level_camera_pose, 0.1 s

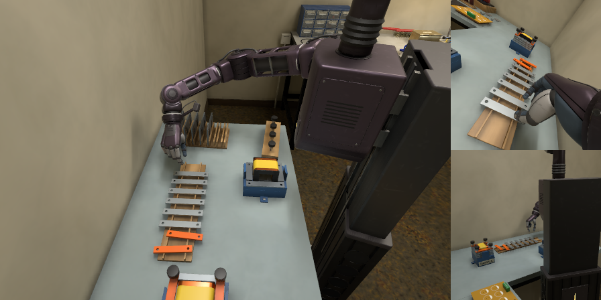R -135 569 613, 21 97 -7, -15 -4 -99, 17, tips 13 19 104, 13 60 105, 5 37 62, -8 34 56, -18 33 50. Base. Camera 662, 0 66 75, 100 -1 0
R466642403521597493485496401017t500500500i500500500m500500500r500500500l500500500 B500500500

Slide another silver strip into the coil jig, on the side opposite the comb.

R465648402519598495494496400017m499500500r501500500l500500499
